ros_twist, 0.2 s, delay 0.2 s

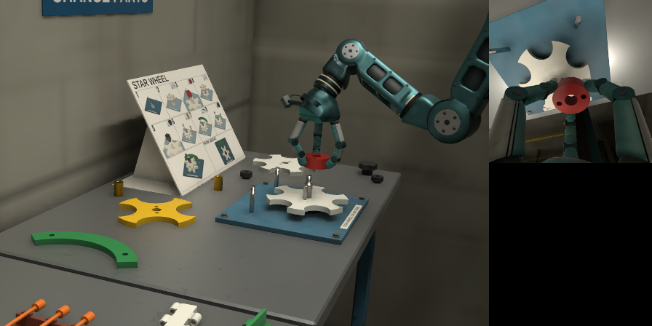R 473 72 119, 0 -1 -100, -50 -87 1, 50, tips 0 -32 152, 29 17 151, -30 17 152. Base. Camera -240 1306 485, 57 -78 -26, -79 -61 5

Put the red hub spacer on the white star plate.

twist: {linear: {x: -0.004, y: 0.035, z: -0.020}, angular: {x: -0.02, y: 0.00, z: -0.05}}
gripper: {position: 0.035}
thumb: {thumb_x: 0.000, thumb_y: 0.000, thumb_z: 0.000}
index: {index_x: 0.000, index_y: 0.000, index_z: 0.000}
middle: {middle_x: 0.000, middle_y: 0.000, middle_z: 0.000}
cmd_vel: {linear: {x: 0.000, y: 0.000}, angular: {z: 0.00}}
